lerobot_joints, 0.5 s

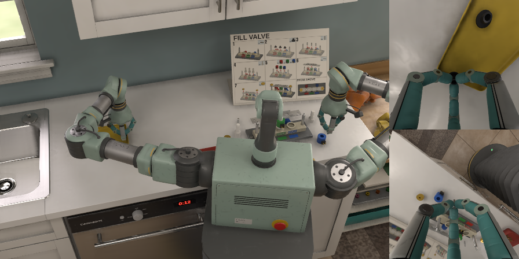R joints 112 53 -100 120 -110 110 93, 411 -249 139, 0 0 -100, -45 89 0, 3, tips 0 -9 146, 9 5 146, -8 4 146. L joints 79 81 -79 96 -127 111 57, 405 531 32, -1 0 -100, 22 98 0, 8, tips 0 12 132, 11 -6 132, -10 -6 132. Torso joints 370. Base. Camera -871 69 1312, 72 10 -69, 12 -99 -2
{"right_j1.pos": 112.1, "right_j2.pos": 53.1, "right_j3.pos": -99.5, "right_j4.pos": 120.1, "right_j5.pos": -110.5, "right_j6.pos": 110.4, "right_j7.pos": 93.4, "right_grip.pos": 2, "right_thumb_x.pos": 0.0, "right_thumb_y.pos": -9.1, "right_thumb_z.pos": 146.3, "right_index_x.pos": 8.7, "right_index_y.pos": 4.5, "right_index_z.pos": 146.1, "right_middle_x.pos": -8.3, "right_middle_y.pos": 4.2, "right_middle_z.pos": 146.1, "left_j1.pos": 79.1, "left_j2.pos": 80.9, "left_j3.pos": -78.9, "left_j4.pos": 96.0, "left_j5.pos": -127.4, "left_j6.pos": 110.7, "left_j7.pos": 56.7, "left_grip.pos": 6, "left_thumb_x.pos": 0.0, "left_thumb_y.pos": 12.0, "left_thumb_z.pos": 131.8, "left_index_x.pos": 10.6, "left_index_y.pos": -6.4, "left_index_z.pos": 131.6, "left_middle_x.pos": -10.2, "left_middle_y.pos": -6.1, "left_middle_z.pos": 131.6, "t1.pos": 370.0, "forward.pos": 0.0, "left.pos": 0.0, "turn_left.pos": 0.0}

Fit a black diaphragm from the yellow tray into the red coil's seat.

{"right_j1.pos": 111.8, "right_j2.pos": 53.2, "right_j3.pos": -99.6, "right_j4.pos": 120.2, "right_j5.pos": -110.7, "right_j6.pos": 110.2, "right_j7.pos": 93.6, "right_grip.pos": 0, "right_thumb_x.pos": -1.0, "right_thumb_y.pos": -1.0, "right_thumb_z.pos": 142.2, "right_index_x.pos": -1.4, "right_index_y.pos": -1.3, "right_index_z.pos": 140.1, "right_middle_x.pos": 1.6, "right_middle_y.pos": -2.6, "right_middle_z.pos": 139.6, "left_j1.pos": 86.5, "left_j2.pos": 69.3, "left_j3.pos": -77.1, "left_j4.pos": 110.5, "left_j5.pos": -130.8, "left_j6.pos": 123.8, "left_j7.pos": 78.2, "left_grip.pos": 0, "left_thumb_x.pos": 0.0, "left_thumb_y.pos": 7.7, "left_thumb_z.pos": 128.8, "left_index_x.pos": 4.5, "left_index_y.pos": -2.8, "left_index_z.pos": 127.6, "left_middle_x.pos": -5.2, "left_middle_y.pos": -2.1, "left_middle_z.pos": 127.6, "t1.pos": 372.2, "forward.pos": 0.0, "left.pos": 0.1, "turn_left.pos": 0.0}
